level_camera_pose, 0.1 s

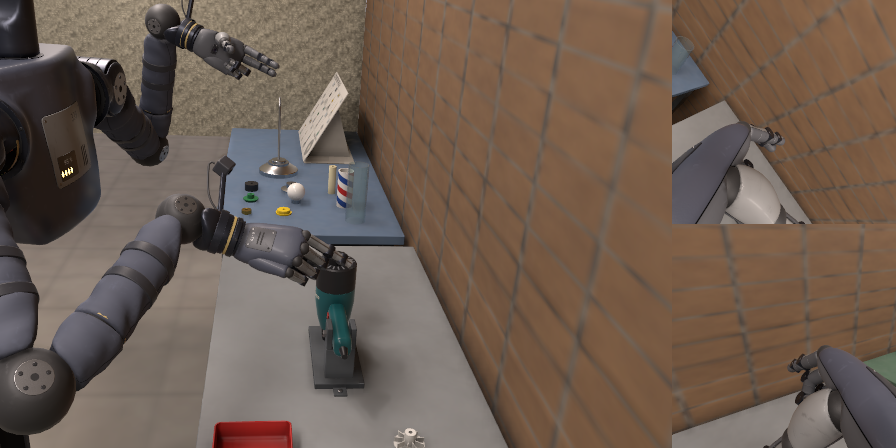R -2 461 930, 59 65 48, 78 -31 -55, 72, tips 15 -12 123, 15 106 124, 6 44 74, -10 40 66, -22 39 60. L -159 229 1383, 63 14 -76, -67 -39 -63, 96, tips 15 12 123, 23 -106 124, 6 -106 125, -10 -40 67, -22 -39 60. Camera 735, 2 39 92, 100 -5 0
R499615482559565548578469445072t500500500i500500500m500500500r500500500l500500500 L460557596563514424433461437096t500500500i500500500m500500500r500500500l500500500

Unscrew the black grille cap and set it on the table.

R496622483553568551577486438072l500501501 Lr500499500l500499501
